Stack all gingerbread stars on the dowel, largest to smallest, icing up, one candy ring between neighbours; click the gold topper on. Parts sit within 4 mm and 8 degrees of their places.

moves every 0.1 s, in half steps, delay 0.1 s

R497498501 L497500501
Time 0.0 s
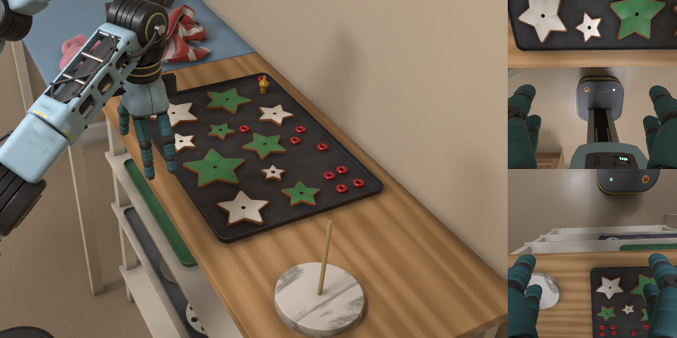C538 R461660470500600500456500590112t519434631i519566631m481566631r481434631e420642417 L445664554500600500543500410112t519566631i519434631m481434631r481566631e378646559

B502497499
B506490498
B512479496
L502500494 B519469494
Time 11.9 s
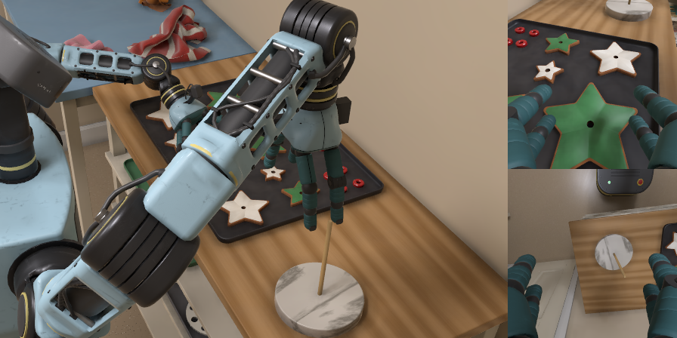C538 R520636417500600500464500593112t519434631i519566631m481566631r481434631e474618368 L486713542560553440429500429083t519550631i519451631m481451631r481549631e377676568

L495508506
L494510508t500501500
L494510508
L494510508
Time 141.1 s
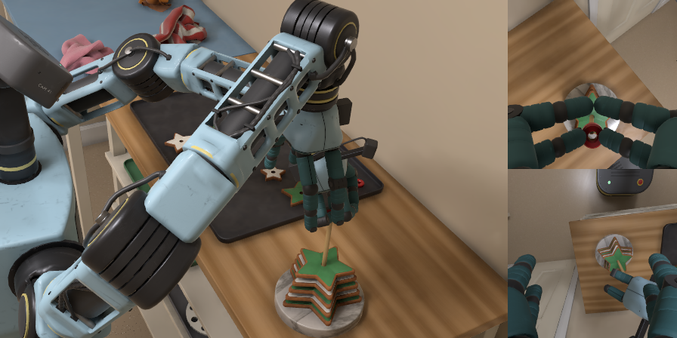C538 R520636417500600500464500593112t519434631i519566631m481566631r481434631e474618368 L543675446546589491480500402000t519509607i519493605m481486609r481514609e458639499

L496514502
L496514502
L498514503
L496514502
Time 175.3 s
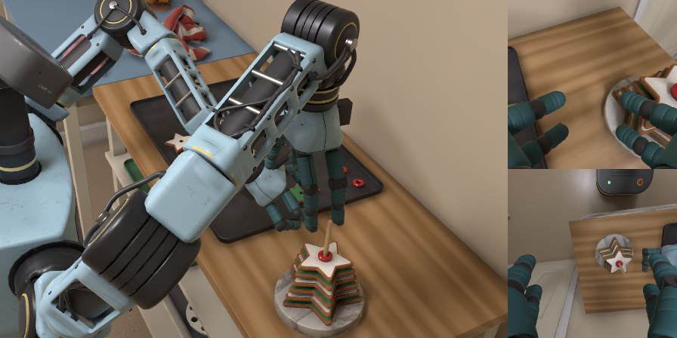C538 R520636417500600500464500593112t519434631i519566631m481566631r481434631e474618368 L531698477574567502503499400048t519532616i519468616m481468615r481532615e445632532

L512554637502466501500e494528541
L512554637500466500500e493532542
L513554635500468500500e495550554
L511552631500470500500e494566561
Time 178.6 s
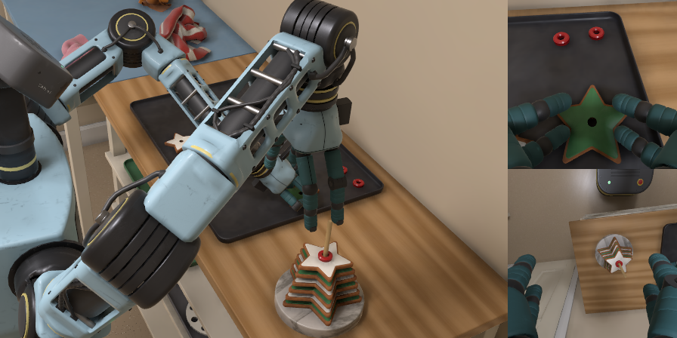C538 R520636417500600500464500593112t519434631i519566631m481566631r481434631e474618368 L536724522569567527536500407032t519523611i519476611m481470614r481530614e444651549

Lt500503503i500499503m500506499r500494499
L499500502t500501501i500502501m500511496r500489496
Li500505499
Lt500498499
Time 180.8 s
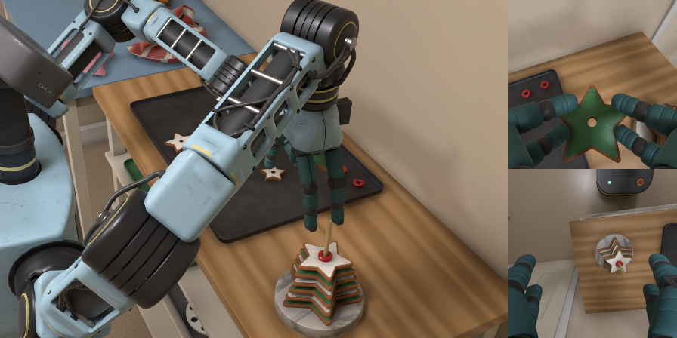C538 R520636417500600500464500593112t519434631i519566631m481566631r481434631e474618368 L538677492574567503504500400028t519524612i519479611m481470614r481530614e439633541

L502468351498528499500
L502484348500526497500
L502496351500524497500
L502502368500518497500e537502418
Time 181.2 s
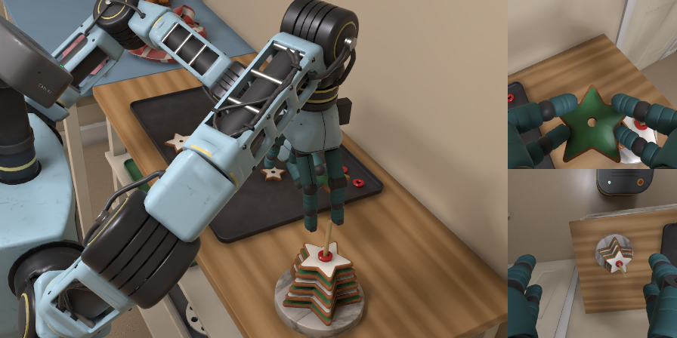C538 R520636417500600500464500593112t519434631i519566631m481566631r481434631e474618368 L538671468573567492489500401028t519524612i519479611m481470614r481530614e446632529

L501504390498514499500
L499504429
hold
L497500488
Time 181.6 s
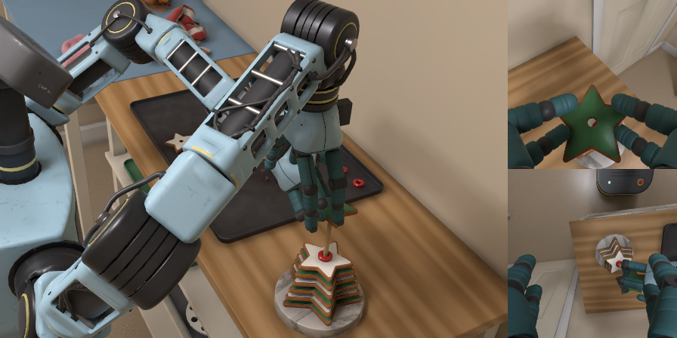C538 R520636417500600500464500593112t519434631i519566631m481566631r481434631e474618368 L539672449573567486481500402028t519524612i519479611m481470614r481530614e452632517

hold
hold
hold
hold
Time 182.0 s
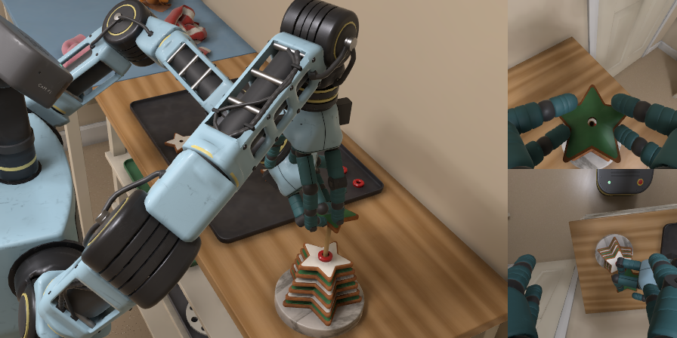C538 R520636417500600500464500593112t519434631i519566631m481566631r481434631e474618368 L539672447573567485480500402028t519524612i519479611m481470614r481530614e452632516

hold
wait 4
L497502500
L497506500
L497510500
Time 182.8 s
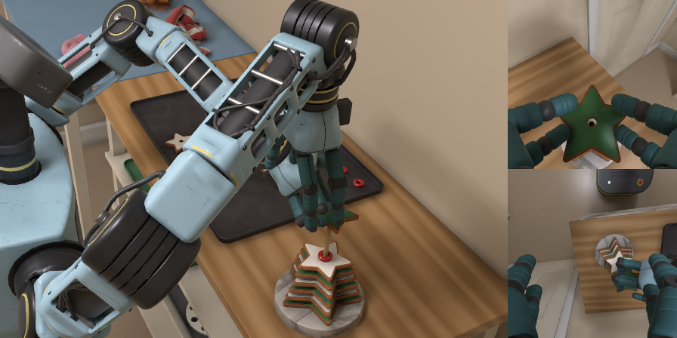C538 R520636417500600500464500593112t519434631i519566631m481566631r481434631e474618368 L539672447573567485480500402028t519524612i519479611m481470614r481530614e452632516

L499512502
L498514503
L496514502
L496514502
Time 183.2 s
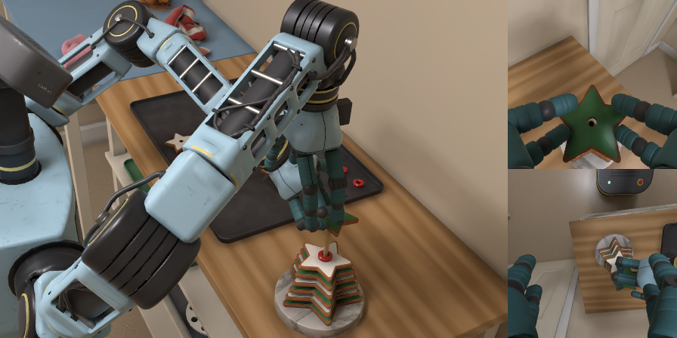C538 R520636417500600500464500593112t519434631i519566631m481566631r481434631e474618368 L539674447573567485480500402028t519524612i519479611m481470614r481530614e452633516

L497512500
L497510500
hold
hold
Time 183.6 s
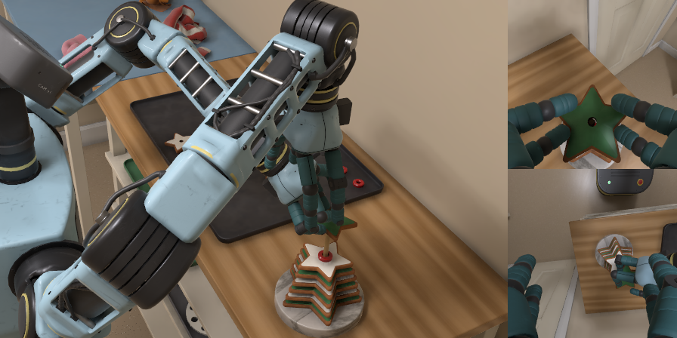C538 R520636417500600500464500593112t519434631i519566631m481566631r481434631e474618368 L539676447573567485480500402028t519524612i519479611m481470614r481530614e453633517

hold
hold
hold
hold
L496498502
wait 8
L496516502
L496536502
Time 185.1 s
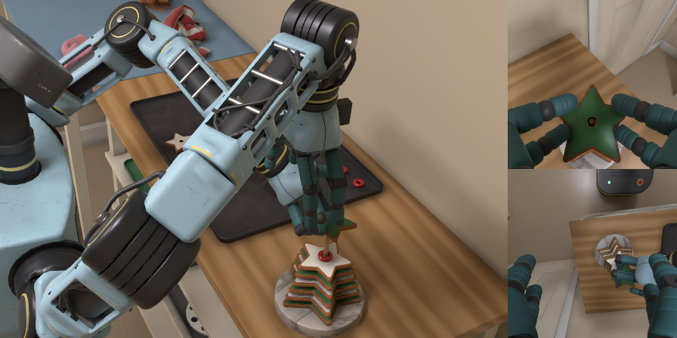C538 R520636417500600500464500593112t519434631i519566631m481566631r481434631e474618368 L539677447573567485480500402028t519524612i519479611m481470614r481530614e453633517

L496562502
L496580502
L496580502
L496568502
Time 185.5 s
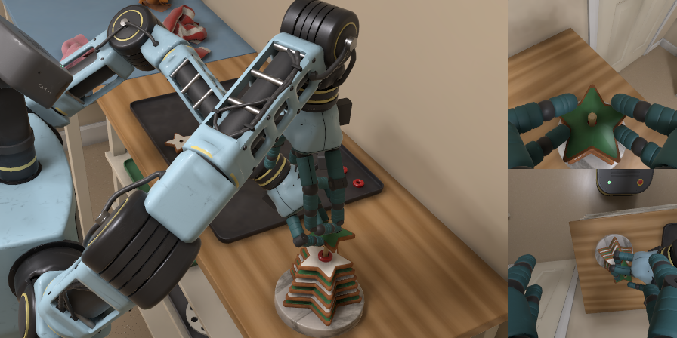C538 R520636417500600500464500593112t519434631i519566631m481566631r481434631e474618368 L539684447573567485480500402028t519524612i519479611m481470614r481529614e454635517

L497544500
hold
hold
hold
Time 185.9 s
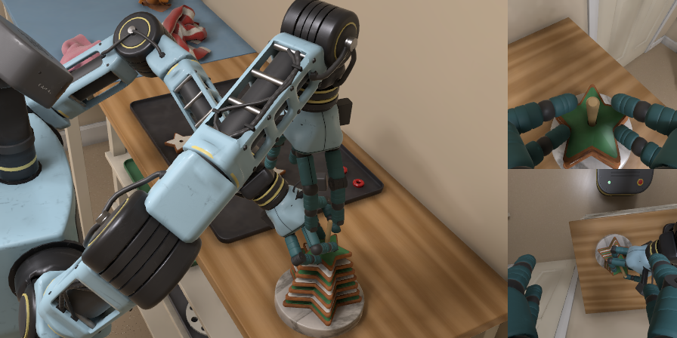C538 R520636417500600500464500593112t519434631i519566631m481566631r481434631e474618368 L539693447573567485480500402028t519524612i519479611m481470614r481529614e456638517

L496500502
hold
hold
hold
hold
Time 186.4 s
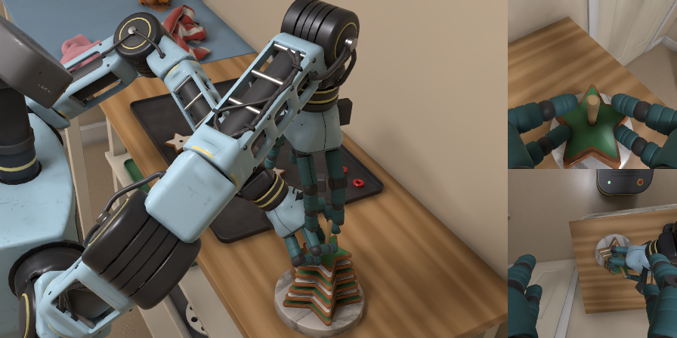C538 R520636417500600500464500593112t519434631i519566631m481566631r481434631e474618368 L539694447573567485480500402028t519524612i519479611m481470614r481529614e456638517

hold
L485478504i500499501m500509497r500491497
L468458509t500503502i500496502m500506499r500495499e478472513
L439452527500498500500t500508505i500490505m500499502r500501502
L421462548500496503500t500510505i500487505m500492504r500509504
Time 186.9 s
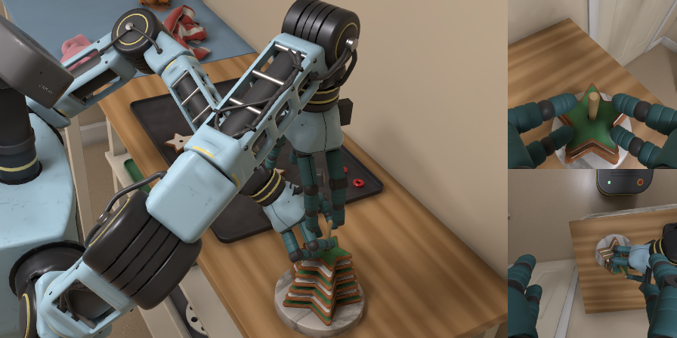C538 R520636417500600500464500593112t519434631i519566631m481566631r481434631e474618368 L537690448573567485480500402031t519525613i519478612m481475613r481525613e455637518

L443488582501492506500
L482514610501488508500
L521534628500484510500
L543544635502482511500
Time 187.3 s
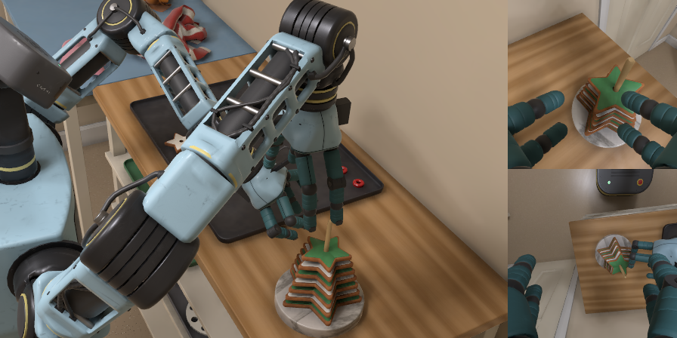C538 R520636417500600500464500593112t519434631i519566631m481566631r481434631e474618368 L529689460572568488484499401051t519534617i519466617m481467617r481534617e448632527

L550548636500482513500e494534551
L553546635500480510500e497534543
L553546635500480510500e499536537
L553546635500480510500
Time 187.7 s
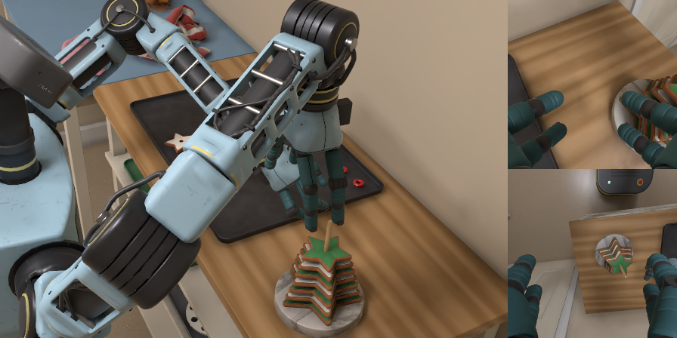C538 R520636417500600500464500593112t519434631i519566631m481566631r481434631e474618368 L538696482568573495494499400052t519534617i519466617m481466617r481534617e447637536

L553548635502480511500
L553548635502480511500
L553548635502480511500
L555546637500480510500
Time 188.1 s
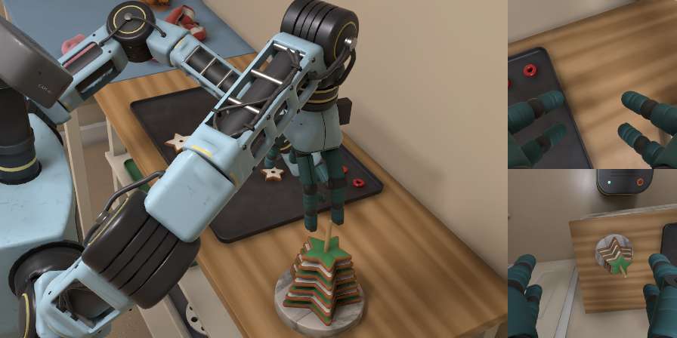C538 R520636417500600500464500593112t519434631i519566631m481566631r481434631e474618368 L546704503564577502504499400052t519534617i519466617m481466617r481534617e447644541

L555546637500480510500
L556546635501480508500
L554546634501482508500
L552544630502484507500
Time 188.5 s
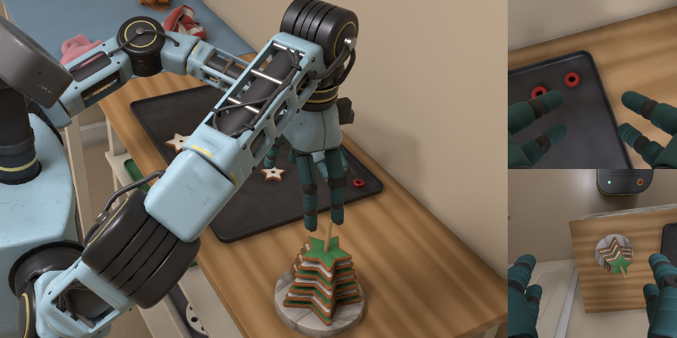C538 R520636417500600500464500593112t519434631i519566631m481566631r481434631e474618368 L555712525558581508515499401052t519534617i519466617m481466617r481534617e450652543

L545538617501486506500
L538532596
L524520561502494501500
L511510531
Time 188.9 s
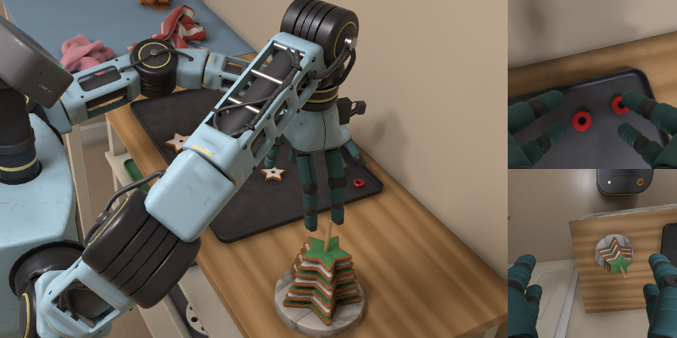C538 R520636417500600500464500593112t519434631i519566631m481566631r481434631e474618368 L563718543554583511522499402052t519534617i519466617m481466617r481534617e456662540

L503502510
hold
hold
hold
hold
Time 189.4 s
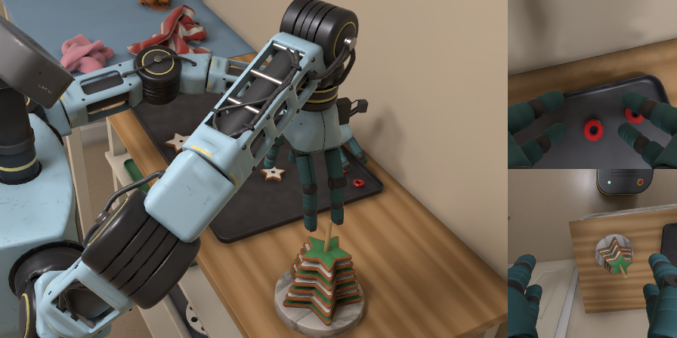C538 R520636417500600500464500593112t519434631i519566631m481566631r481434631e474618368 L564719545554583513522500403052t519534617i519466617m481466617r481534617e457665538

hold
L497498498
hold
L497498498
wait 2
L497502498t500489492i500511492m500510492r500489492
L497504498
L496506499t500490493i500510493m500510493r500490493
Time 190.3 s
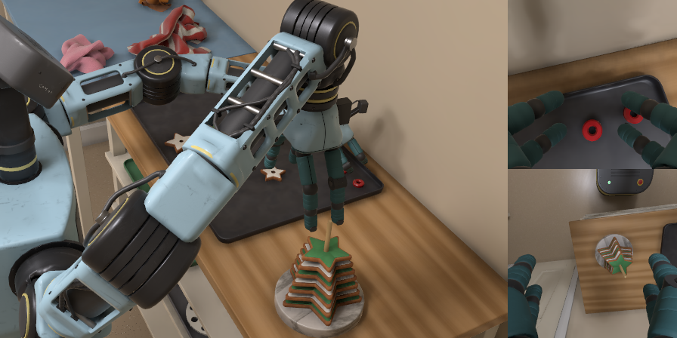C538 R520636417500600500464500593112t519434631i519566631m481566631r481434631e474618368 L564719545554583513522500403048t519532616i519468616m481468616r481532616e457665538

L497508500t500493498i500508497m500508497r500492497
L497508500t500499498i500502498m500502498r500498498
L497508500t500497500i500504500m500504500r500496500
L496506499t500498500i500503499m500503499r500497499
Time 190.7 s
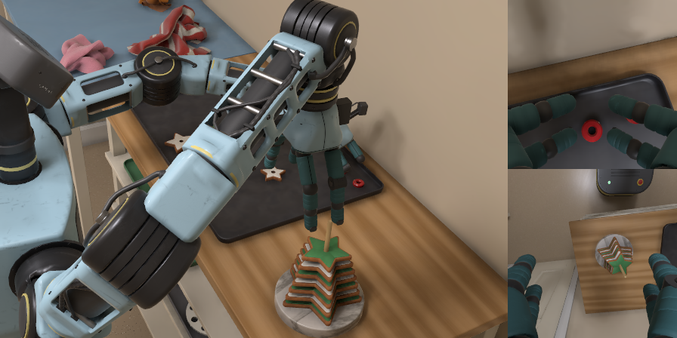C538 R520636417500600500464500593112t519434631i519566631m481566631r481434631e474618368 L564720545554583513522500403026t519521609i519479609m481478609r481521609e458666537

L496506499i500502500m500503500r500498500
L497506500t500499500i500503499m500503499r500497499
L497508500i500500501m500501500r500500501
L498516499
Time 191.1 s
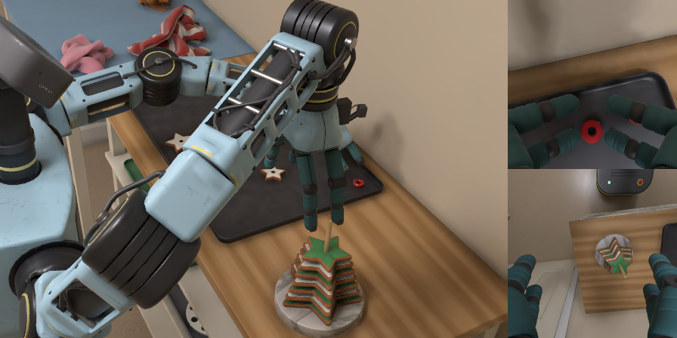C538 R520636417500600500464500593112t519434631i519566631m481566631r481434631e474618368 L564722545554583513522500403022t519519609i519481609m481481609r481519609e458666538

L497522498m500499500r500501500
L496518499
L496512499
hold
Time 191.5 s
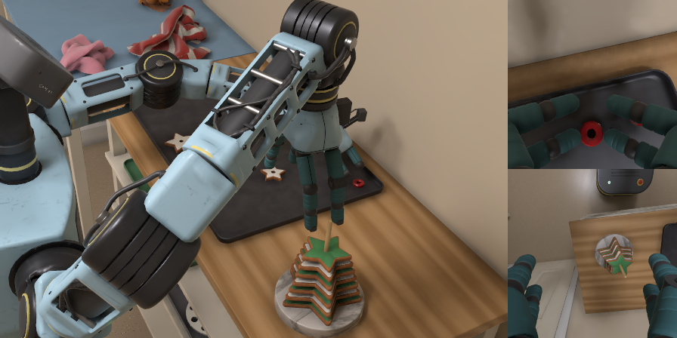C538 R520636417500600500464500593112t519434631i519566631m481566631r481434631e474618368 L564725545554583513522500403022t519519609i519481610m481481609r481519609e458668537

hold
hold
hold
L499498502t500495500i500506499m500505500r500495500
hold
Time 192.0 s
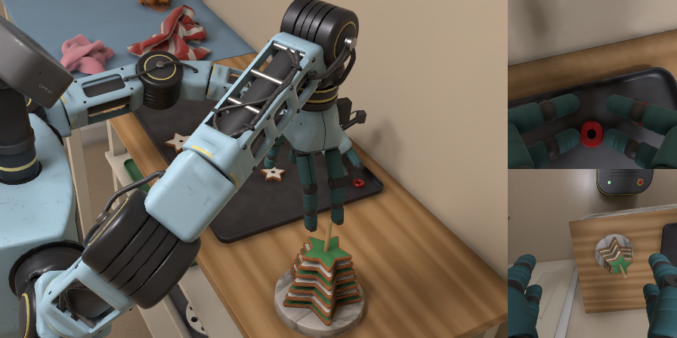C538 R520636417500600500464500593112t519434631i519566631m481566631r481434631e474618368 L564725545554583513522500403022t519519609i519481610m481481609r481519609e458668537

L500498500t500495500
Lt500495500i500505500m500505500r500495500
Lt500499500i500501500m500501500r500499500
Lt500500499i500502498m500503498r500497498
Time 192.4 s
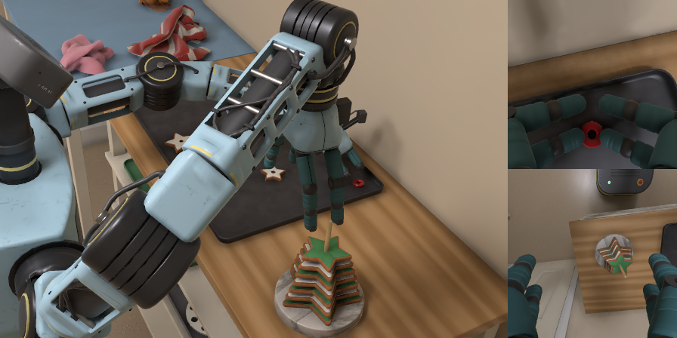C538 R520636417500600500464500593112t519434631i519566631m481566631r481434631e474618368 L564725545554583513522500403008t519512609i519488609m481485609r481515609e458668537

L497498500t500500499i500502498m500504497
L497492500t500499499r500497498
L497474500t500499499m500504497r500496498
L496454495t500499499i500502499m500505497r500496497
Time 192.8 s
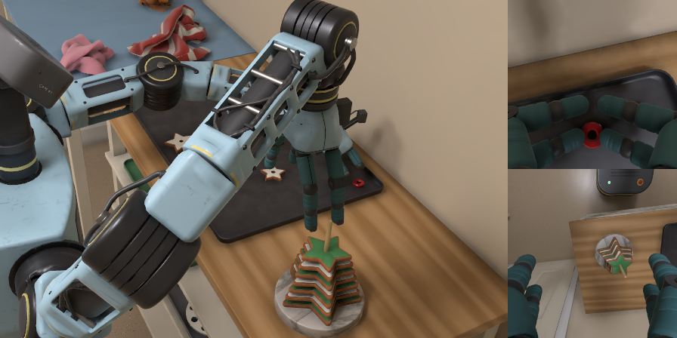C538 R520636417500600500464500593112t519434631i519566631m481566631r481434631e474618368 L564725545554583513522500403007t519512608i519489607m481486609r481515609e458668537

L490430470500504500500t500498499i500503499m500506497r500494497
L483414442500508500500t500497499i500504498m500507496r500493496
L476412409500512503500
L472416388499514504500e490436490
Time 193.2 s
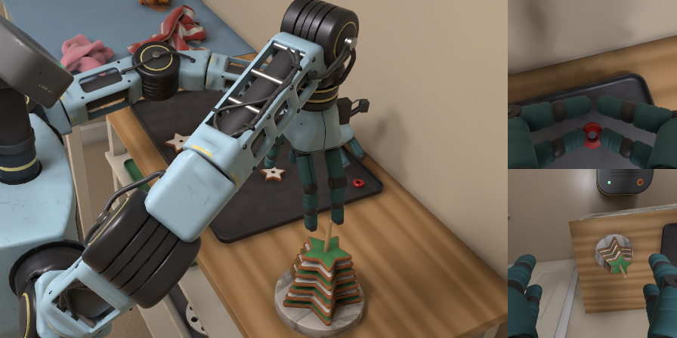C538 R520636417500600500464500593112t519434631i519566631m481566631r481434631e474618368 L563714540554583511520500402001t519510607i519492606m481486608r481514609e457663538

L469424376499514504500
L468428370499516504500
L467430367499518504500
L467430367498520506500
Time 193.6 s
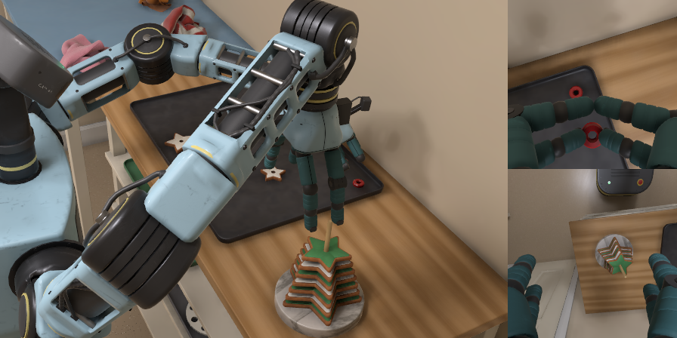C538 R520636417500600500464500593112t519434631i519566631m481566631r481434631e474618368 L559702521554584507513501401000t519509606i519493605m481486608r481514609e455653536

L467428367498520506500
L467428367500520507500
L467430367501520506500
L469430366499520504500
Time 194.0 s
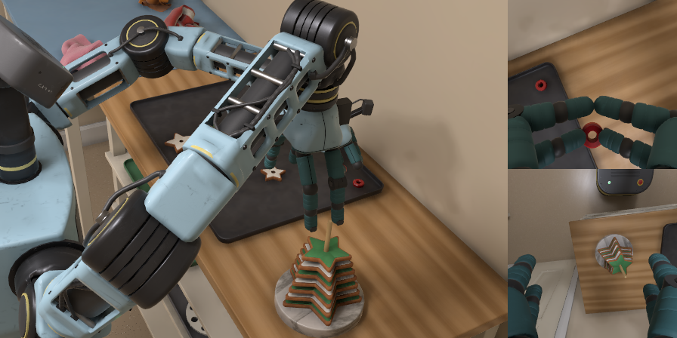C538 R520636417500600500464500593112t519434631i519566631m481566631r481434631e474618368 L554691500552586502502501400000t519509606i519493605m481486608r481514609e455646531

L469430369499518504500
L469430369499518504500
L467432367499518504500
L467438365499518504500
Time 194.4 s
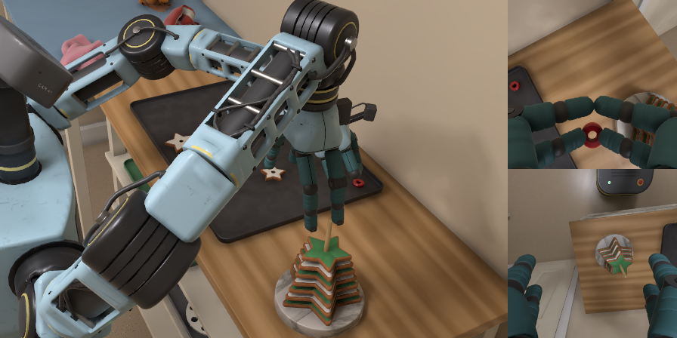C538 R520636417500600500464500593112t519434631i519566631m481566631r481434631e474618368 L550680479549587497492501400000t519509606i519493605m481486608r481514609e457641521

L467454362499518504500
L467472362499516504500
L469490379499512502500
L475498401499508502500
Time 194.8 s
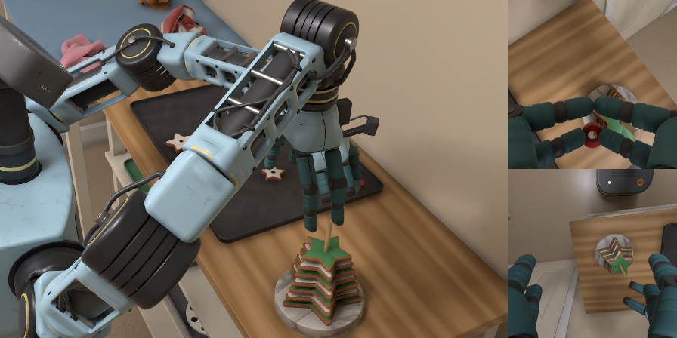C538 R520636417500600500464500593112t519434631i519566631m481566631r481434631e474618368 L545673457546588492483500402000t519509606i519493605m481486608r481514609e458639507

L481502438
hold
hold
L497500498
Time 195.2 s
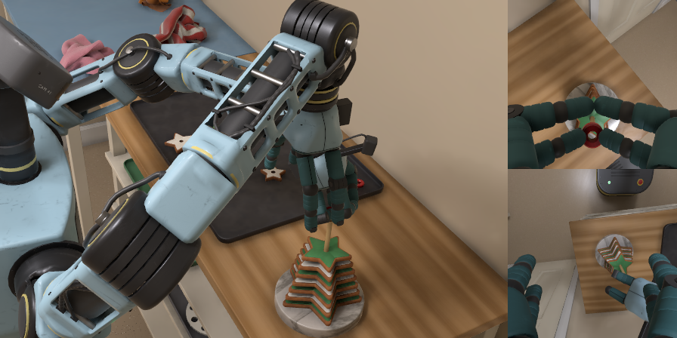C538 R520636417500600500464500593112t519434631i519566631m481566631r481434631e474618368 L543674447546589491480500402000t519509606i519493605m481486608r481514609e459640499

hold
hold
hold
hold
L496502502
